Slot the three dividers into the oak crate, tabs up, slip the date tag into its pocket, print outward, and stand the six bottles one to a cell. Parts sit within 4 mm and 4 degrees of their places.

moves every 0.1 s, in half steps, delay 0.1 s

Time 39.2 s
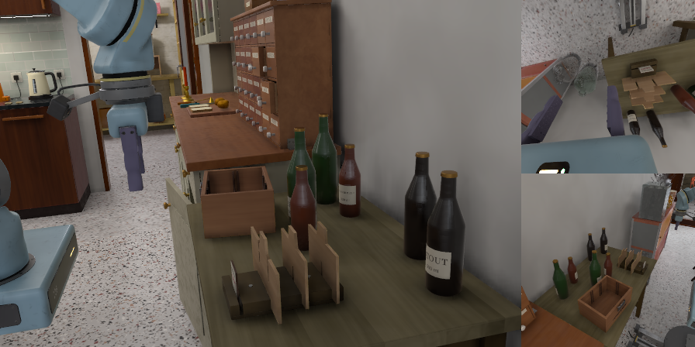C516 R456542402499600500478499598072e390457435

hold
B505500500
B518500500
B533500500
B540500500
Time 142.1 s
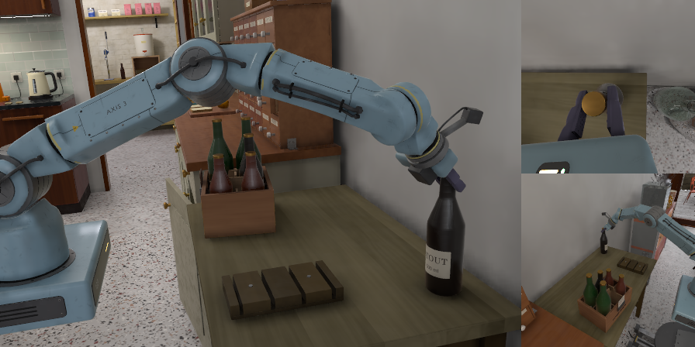C516 R583568444562573529541501409027e475512452

R497450503
R489434506
R469426523
R448426542
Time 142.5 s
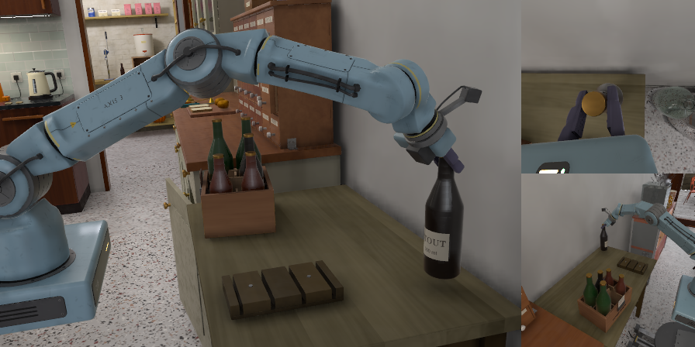C516 R580556447562573529541501409027e471504454

R431434554501494498500
R425448559500490500500
R420456561500484500500
R418458566502478501500
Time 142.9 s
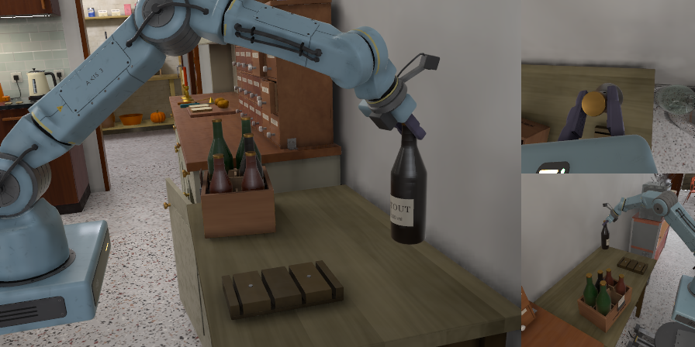C516 R564544460561572533548501412027e457486461

R418464564502478501500
R416468565500478500500
R417468568500476500500e437450517
R418466566500476500500e440456514
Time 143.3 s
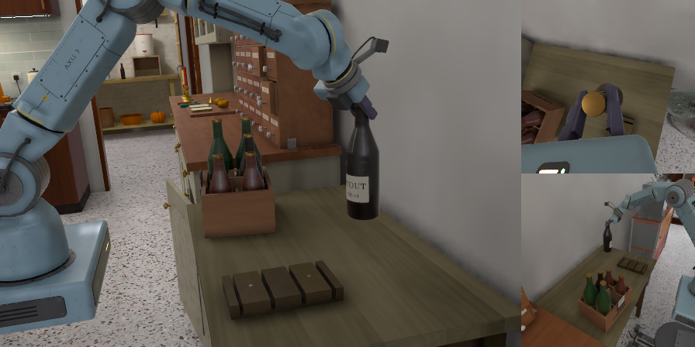C516 R546537474554572543562501422027e443473465

R420466568500476500500
R418464569500476500500
R421464569502478501500
R421462572502478501500
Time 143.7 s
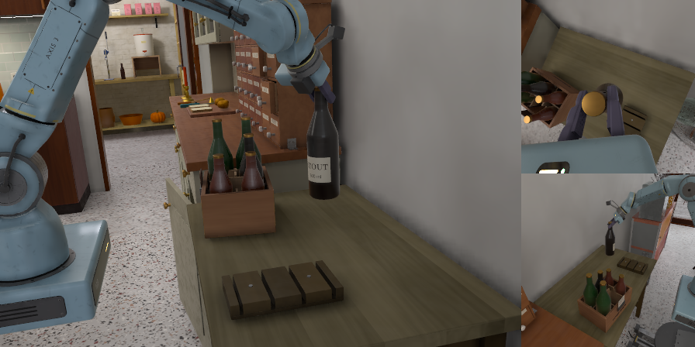C516 R529530489545572552575501433027e429464466

R424460572500476500500
R424458575500476500500
R427458572500476500500
R431456570500476500500
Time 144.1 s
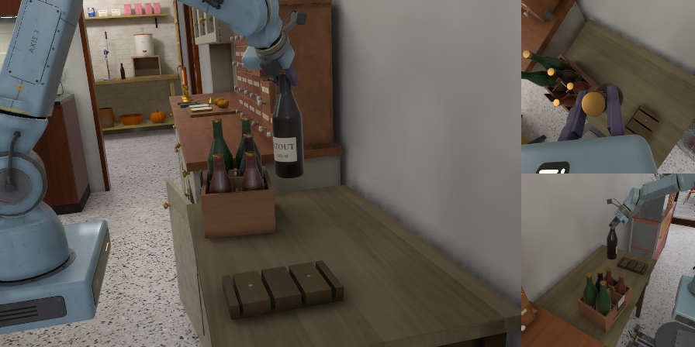C516 R512521504535573559585501448027e416459466

R431454573502478501500
R431452575503478500500
R431450575501476498500
R434450575500476500500
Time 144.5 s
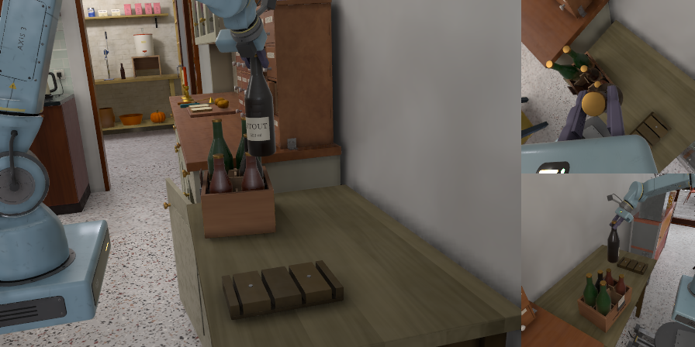C516 R497511521525572565593501464027e408456465

R437456575500478500500
R439462576500478500500
R433478582502476501500
R434502578503478500500
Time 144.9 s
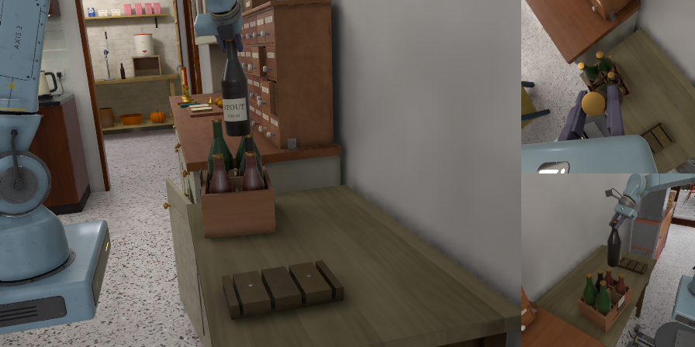C516 R482504538512573568598501480027e404456467

R444536568501484498500
R451564556500488500500
R471584536
R484588518
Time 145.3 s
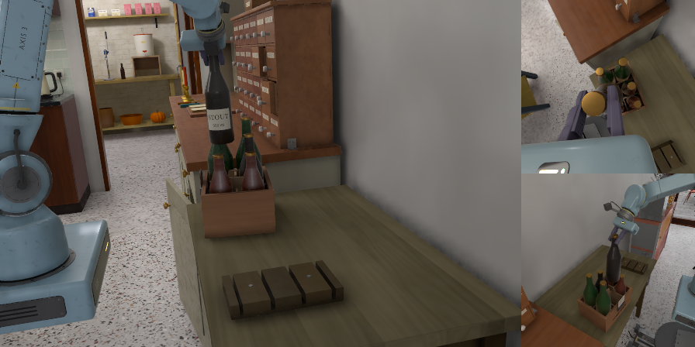C516 R472517551507572569599500490027e404456471

R492576506
R496556502
R498534499499500502500
R498518499
